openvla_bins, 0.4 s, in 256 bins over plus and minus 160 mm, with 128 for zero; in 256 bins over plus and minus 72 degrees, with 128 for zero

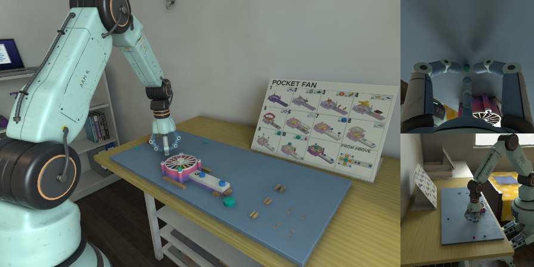R -133 74 964, 6 93 37, 95 6 -31, 24, tips 0 -20 132, 17 10 132, -18 10 132. Base. Camera 441, -6 -93 -37

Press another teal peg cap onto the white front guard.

128 132 130 128 128 128 44 128 128 128 128 128 128 128 128 128 128 128 128
